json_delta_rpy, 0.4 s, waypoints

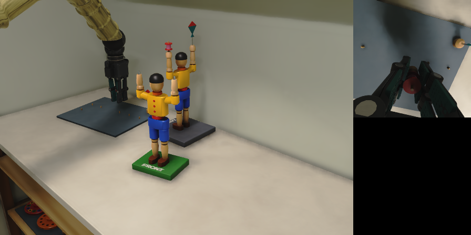R 919 -147 85, 0 0 -100, -12 -99 0, 19. Base. Camera -172 -1106 598, 78 49 -39, 52 -85 -3

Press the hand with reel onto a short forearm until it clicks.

{"arm": {"position": {"x": -45.0, "y": -75.6, "z": 62.7}, "rotation": {"roll": 0.1, "pitch": 0.3, "yaw": 0.0}, "grip": 0.08}, "base": {"forward": -0.1, "left": 0.2, "turn_left": 0.0}}
